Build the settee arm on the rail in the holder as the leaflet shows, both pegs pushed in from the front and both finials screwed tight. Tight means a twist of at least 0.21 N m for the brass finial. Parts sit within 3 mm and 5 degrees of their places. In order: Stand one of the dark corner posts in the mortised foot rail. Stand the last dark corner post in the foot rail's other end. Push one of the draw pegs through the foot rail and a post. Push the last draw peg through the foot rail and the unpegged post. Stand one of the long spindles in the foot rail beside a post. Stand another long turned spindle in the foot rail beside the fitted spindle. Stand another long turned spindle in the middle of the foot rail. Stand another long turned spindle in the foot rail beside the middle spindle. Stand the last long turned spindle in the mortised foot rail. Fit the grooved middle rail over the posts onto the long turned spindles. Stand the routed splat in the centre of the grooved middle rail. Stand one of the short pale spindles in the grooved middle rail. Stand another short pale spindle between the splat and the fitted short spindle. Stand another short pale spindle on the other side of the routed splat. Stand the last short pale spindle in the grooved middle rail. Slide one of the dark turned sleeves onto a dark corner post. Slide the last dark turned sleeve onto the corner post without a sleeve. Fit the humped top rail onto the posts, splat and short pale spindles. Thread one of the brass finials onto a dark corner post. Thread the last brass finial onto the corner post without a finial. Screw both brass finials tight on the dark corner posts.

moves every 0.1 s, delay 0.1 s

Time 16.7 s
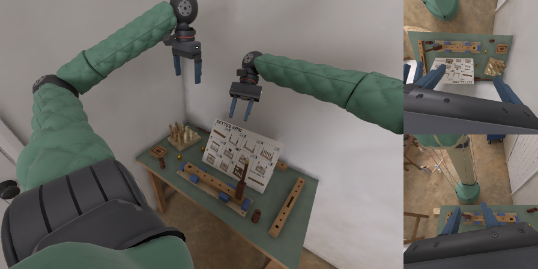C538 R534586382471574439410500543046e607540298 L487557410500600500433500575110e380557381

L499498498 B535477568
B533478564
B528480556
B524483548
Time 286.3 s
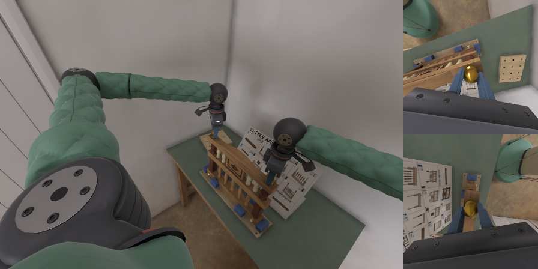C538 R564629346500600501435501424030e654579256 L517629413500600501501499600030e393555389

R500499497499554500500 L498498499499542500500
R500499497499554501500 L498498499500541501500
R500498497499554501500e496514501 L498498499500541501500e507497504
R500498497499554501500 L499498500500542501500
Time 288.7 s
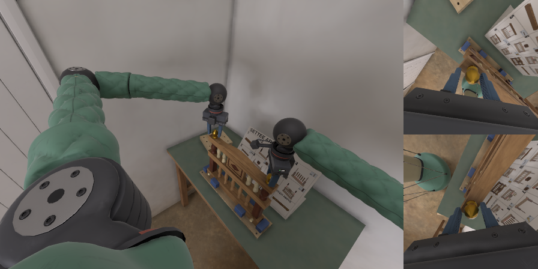C538 R564629345500600500520500598044e648601255 L516629414500600501589500455044e393554389

R500493498e501491504 L501493498
R500488498e504481506 L500487498
R500480498e506469508 L499479497
R497473497e508460509 L497473496
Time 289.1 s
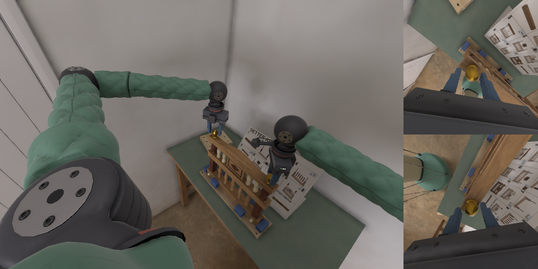C538 R564626345500600500520500598044e649597255 L516626413500600501589500454044e393554389

R489465492e506456511 L490466491
R481463485e503456512 L481463486
R475462481e501454513 L475462482
R475468481e498466512 L476468481
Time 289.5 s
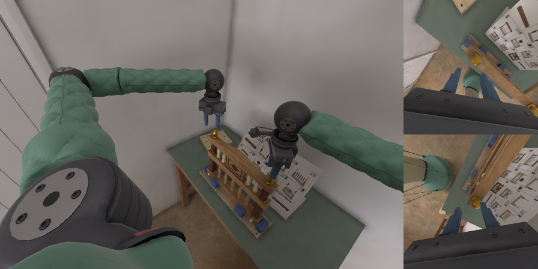C538 R558612342500600500520500598044e652579259 L511612410501600501589500454044e387553386

R482476485e497478509 L482476485
R490485491e496484507 L490485491
R497494496e498491504 L496493495
hold
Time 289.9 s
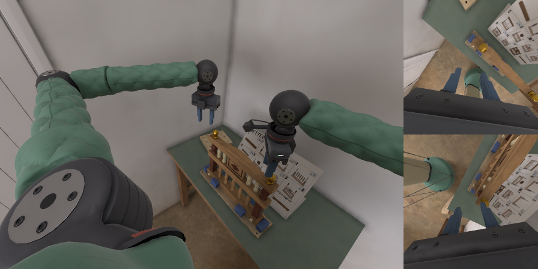C538 R552604337500600500520500598044e653567262 L505604405501600501589500454044e381554381

R500499498
hold
hold
hold
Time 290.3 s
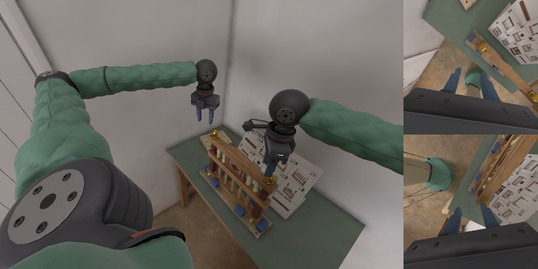C538 R552604337500600500520500598044e652566262 L504604405500600500589500454044e380554380

R499498497 L500497498
hold
R499499498 L500498498
hold
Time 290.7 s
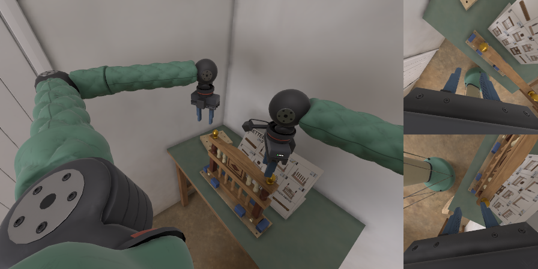C538 R552604337500600500520500598044e652566262 L504604405500600500589500454044e380554381

hold
R500498498 L500498498
hold
hold
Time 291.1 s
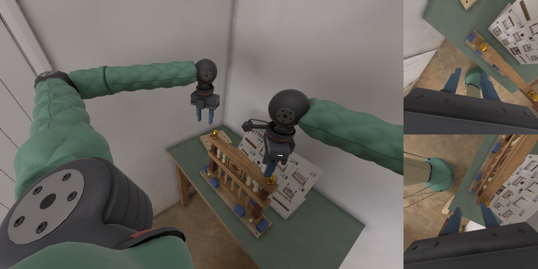C538 R552604337500600500520500598044e652566262 L504604405500600500589500454044e380554380

hold
hold
hold
hold
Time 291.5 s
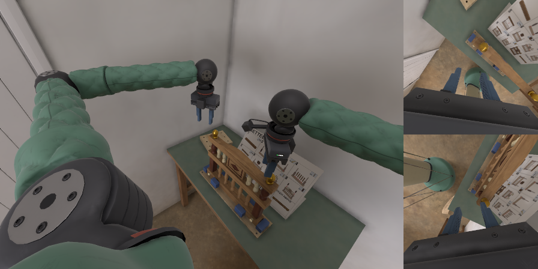C538 R552604337500600500520500598044e652566262 L504604405500600500589500454044e380554381

done
